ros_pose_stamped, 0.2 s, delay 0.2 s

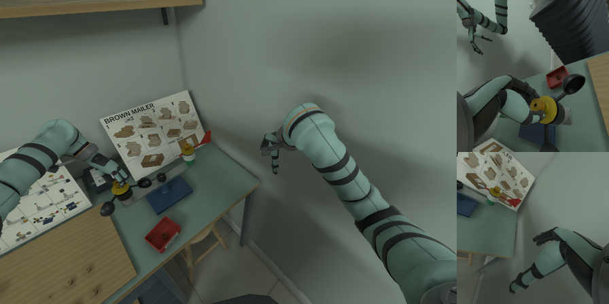R 453 -216 302, -1 1 -100, 100 -2 -1, 81, tips 13 -10 103, 18 89 104, 3 90 105. L 545 265 187, 0 0 -100, 35 94 0, 22, tips 12 -21 104, 20 -56 105, 6 -56 105. Base. Camera 102 -18 684, 71 -15 -68, -20 -98 1
right_pose: {position: {x: 0.4528, y: -0.2158, z: 0.3018}, orientation: {x: -0.716, y: -0.699, z: 0.000, w: 0.004}}
right_gripper: {position: 0.0806}
right_thumb: {thumb_x: 0.0127, thumb_y: -0.0104, thumb_z: 0.1033}
right_index: {index_x: 0.0178, index_y: 0.0890, index_z: 0.1043}
right_middle: {middle_x: 0.0034, middle_y: 0.0896, middle_z: 0.1053}
left_pose: {position: {x: 0.5449, y: 0.2650, z: 0.1870}, orientation: {x: -0.176, y: -0.984, z: 0.000, w: 0.002}}
left_gripper: {position: 0.0224}
left_thumb: {thumb_x: 0.0120, thumb_y: -0.0210, thumb_z: 0.1041}
left_index: {index_x: 0.0197, index_y: -0.0557, index_z: 0.1051}
left_middle: {middle_x: 0.0055, middle_y: -0.0564, middle_z: 0.1053}
base: {forward: 0.0000, left: 0.0000, turn_left: 0.000}

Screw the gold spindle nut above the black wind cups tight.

right_pose: {position: {x: 0.4525, y: -0.2150, z: 0.3021}, orientation: {x: -0.716, y: -0.699, z: 0.001, w: 0.003}}
right_thumb: {thumb_x: 0.0126, thumb_y: -0.0103, thumb_z: 0.1033}
left_pose: {position: {x: 0.5431, y: 0.2652, z: 0.1866}, orientation: {x: 0.179, y: -0.984, z: -0.002, w: 0.002}}
left_gripper: {position: 0.0279}
left_thumb: {thumb_x: 0.0120, thumb_y: -0.0191, thumb_z: 0.1041}
left_index: {index_x: 0.0197, index_y: -0.0587, index_z: 0.1051}
left_middle: {middle_x: 0.0055, middle_y: -0.0597, middle_z: 0.1053}
base: {forward: 0.0001, left: 0.0001, turn_left: 0.000}
